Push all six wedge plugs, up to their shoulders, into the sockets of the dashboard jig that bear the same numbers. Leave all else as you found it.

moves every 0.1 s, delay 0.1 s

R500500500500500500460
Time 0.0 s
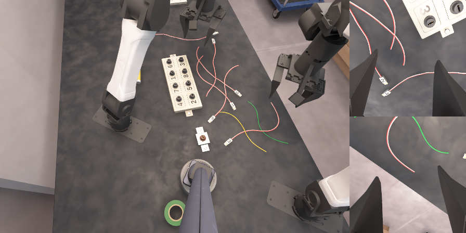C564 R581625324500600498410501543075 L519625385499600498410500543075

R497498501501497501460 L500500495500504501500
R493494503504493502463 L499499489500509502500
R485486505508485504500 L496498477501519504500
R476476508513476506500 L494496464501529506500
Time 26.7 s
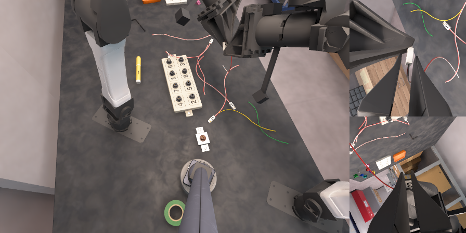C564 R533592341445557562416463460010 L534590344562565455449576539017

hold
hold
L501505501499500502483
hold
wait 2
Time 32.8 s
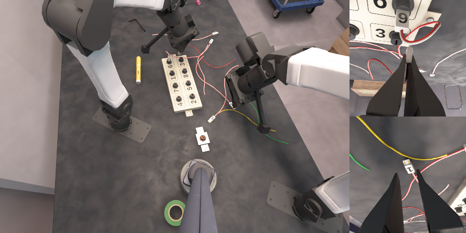C564 R552642330487594531407499464024 L508637387547585522472491596006

L507506482492503497500
L502510477490502494500
L494513479492501493500
L486517478493499493500
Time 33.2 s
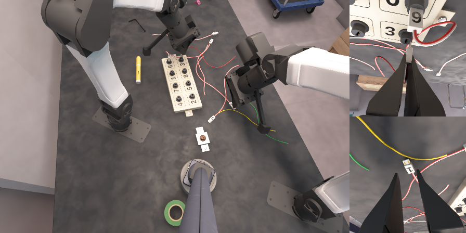C564 R552642330487594531407499464024 L509638384552584517474497596006

L480523473490499496500
L480525472
L481525472
L482525473487498508500
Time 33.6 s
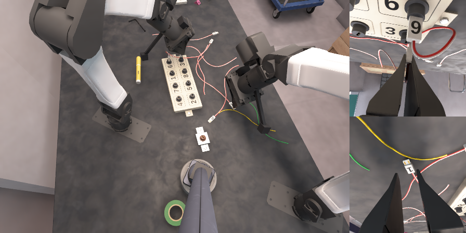C564 R552642330487594531407499464024 L508637383563575520474497596006

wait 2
L481525473
L484523475487497509500
L494511487488494516500
L503498500490490523500
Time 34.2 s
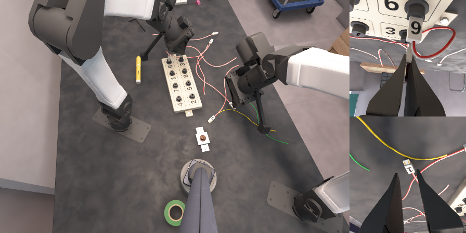C564 R552642330487594531407499464024 L508637383564575520474497596006

L502495500492492525500
L497495496496496519500
L494498493497499511500
hold
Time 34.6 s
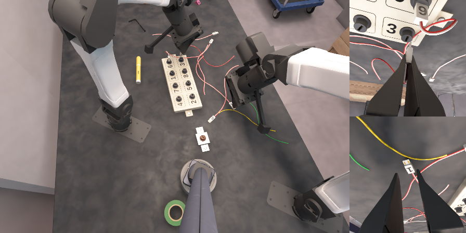C564 R552642330487594531407499464024 L509637383540590518465497594006

hold
hold
hold
L503501500500501499500
L504502499501501498500
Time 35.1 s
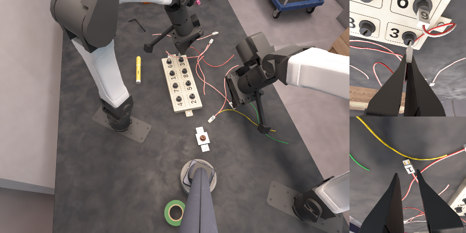C564 R552642330487594531407499464024 L508636382537592516466497594006

L503507499500501499500
L501512497
L500510497498501501500
L500507497
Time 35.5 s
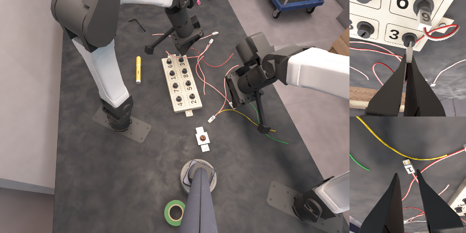C564 R552642330487594531407499464024 L509638382538591517466497594006

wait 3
L501505496499506493500
L502505495500511487500
L503505494499510488500
L503506493498506493500
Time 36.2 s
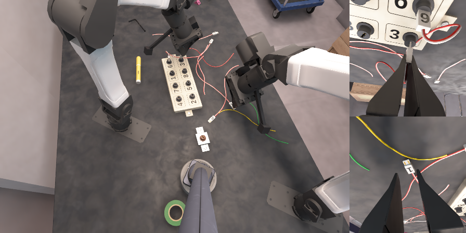C564 R552642330487594531407499464024 L509638382546587516472498596006

L499507492498502493500
L494510489498501491500
L489517483495500492500
L484523478492499495500
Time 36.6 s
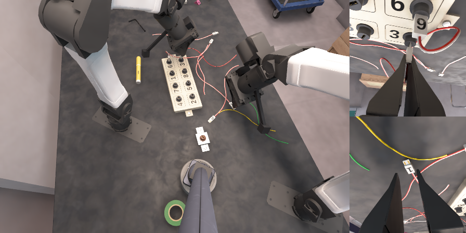C564 R552642330487594531407499464024 L509638382556581516475498597006

L483524477
hold
hold
hold
